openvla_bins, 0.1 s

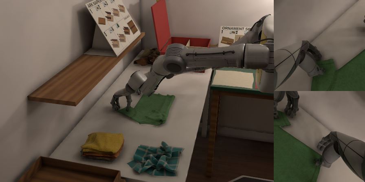R 42 12 1918, 1 89 46, -96 -13 26, 39, tips 14 23 134, 25 79 135, 6 79 136, -11 79 131. L -80 95 1763, 1 89 45, 91 18 -38, 41, tips 14 -22 134, 24 -80 136, 7 -80 135, -11 -80 132. Base. Camera 888, -4 -89 -45

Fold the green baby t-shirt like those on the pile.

128 128 128 128 128 128 76 128 128 128 128 128 128 128 128 128 128 128 128 128 128 128 128 128 128 77 128 128 128 128 128 128 128 128 128 128 128 128 128 128 128
